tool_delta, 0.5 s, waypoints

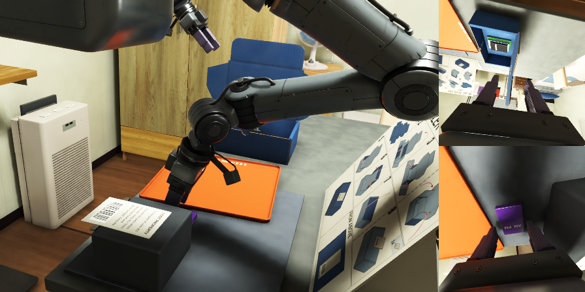R -63 432 701, -29 95 10, -28 1 -96, 62. L -11 188 1299, 67 71 -23, 33 0 94, 55. Base. Camera 1403, 3 38 92, 100 -7 0

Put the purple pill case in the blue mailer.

R505500516500500500500 L500500500
